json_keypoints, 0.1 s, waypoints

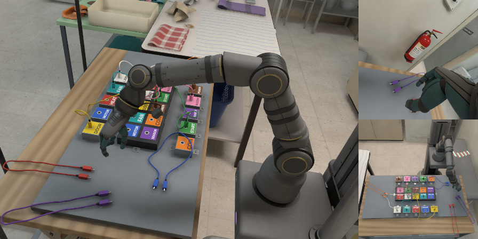R 552 86 170, -2 1 -100, 65 76 0, 23, tips 13 14 105, 13 64 105, 5 36 62. Base. Camera 339 651 780, 6 -77 -63, -98 -15 9
{"arm": {"points": [554.3, 84.7, 290.5, 538.3, 69.6, 170.5, 566.4, 102.7, 170.5], "thumb": [12.9, 14.5, 104.5], "index": [13.0, 64.4, 104.9], "middle": [5.2, 36.4, 62.4]}, "base": [0.0, 0.0, 0.000]}

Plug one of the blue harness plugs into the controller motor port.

{"arm": {"points": [520.8, 20.0, 273.4, 478.8, 49.8, 162.8, 517.7, 69.4, 161.9], "thumb": [13.2, 14.2, 104.5], "index": [13.0, 64.5, 104.9], "middle": [4.8, 36.7, 61.1]}, "base": [0.0, 0.7, 0.000]}
